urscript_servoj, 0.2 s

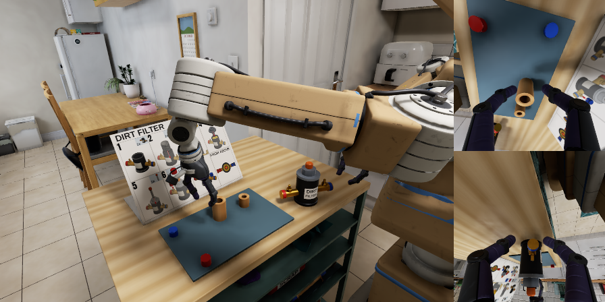R joints 87 48 -114 133 -33 -26 0, 331 -122 884, 23 53 -82, -92 40 0, 47, tips 0 -32 146, 0 32 147. L joints 108 42 -124 76 -63 24 -39, 486 365 924, 3 -17 -99, 97 26 -1, 42, tips 0 29 146, 0 -29 147. Torso joints 514. Base. Camera -60 650 1362, 75 -51 -43, -58 -81 -4
servoj([1.5206, 0.8338, -1.9880, 2.3256, -0.5788, -0.4607, 0.0048]) # right
rq_move(160) # right
set_thumb([0.000, -0.032, 0.146]) # right
set_index([0.000, 0.032, 0.147]) # right
servoj([1.8932, 0.7303, -2.1588, 1.3278, -1.1029, 0.4170, -0.6746]) # left
rq_move(170) # left
set_thumb([0.000, 0.029, 0.146]) # left
set_index([0.000, -0.029, 0.147]) # left
set_torso([0.514])
set_base([0.000, 0.000, 0.0000])

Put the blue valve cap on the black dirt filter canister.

servoj([1.8289, 0.7497, -2.2014, 1.1066, -1.0742, 0.4755, -0.7361]) # left
rq_move(171) # left
set_thumb([0.000, 0.030, 0.146]) # left
set_index([0.000, -0.030, 0.147]) # left
set_base([0.000, 0.000, -0.0004])
